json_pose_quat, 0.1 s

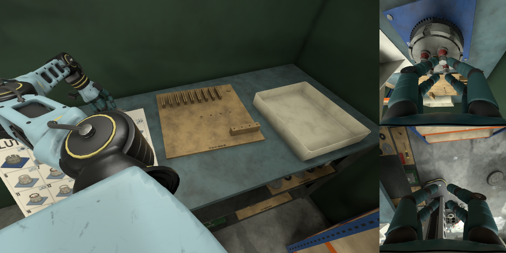R 434 -259 274, 0 0 -100, -30 -95 0, 15, tips 19 -16 131, 19 15 131, -19 16 131, -19 -16 131. L 91 720 123, 35 -16 -92, 43 90 0, 12, tips 18 14 132, 19 -14 131, -19 -14 131, -19 12 131. Base. Head 58 49. Camera 92 68 641, 34 56 -75, 85 -52 0
{"right": {"position": [0.434, -0.259, 0.274], "rotation": [0.001, 0.989, -0.150, 0.001], "gripper": 0.015, "thumb": [0.019, -0.016, 0.131], "index": [0.019, 0.015, 0.131], "middle": [-0.019, 0.016, 0.131], "ring": [-0.019, -0.016, 0.131]}, "left": {"position": [0.091, 0.720, 0.123], "rotation": [0.191, 0.218, 0.956, -0.043], "gripper": 0.012, "thumb": [0.018, 0.014, 0.132], "index": [0.019, -0.014, 0.131], "middle": [-0.019, -0.014, 0.131], "ring": [-0.019, 0.012, 0.131]}, "base": [0.000, 0.000, 0.000], "head": [1.020, 0.850]}

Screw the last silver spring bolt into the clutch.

{"right": {"position": [0.433, -0.259, 0.274], "thumb": [0.019, -0.016, 0.130], "ring": [-0.019, -0.015, 0.130]}, "left": {"position": [0.091, 0.719, 0.124], "rotation": [0.192, 0.267, 0.943, -0.054], "gripper": 0.000, "thumb": [0.018, 0.000, 0.125], "index": [0.019, 0.007, 0.121], "middle": [-0.019, 0.006, 0.121], "ring": [-0.019, -0.008, 0.121]}, "head": [1.019, 0.850]}
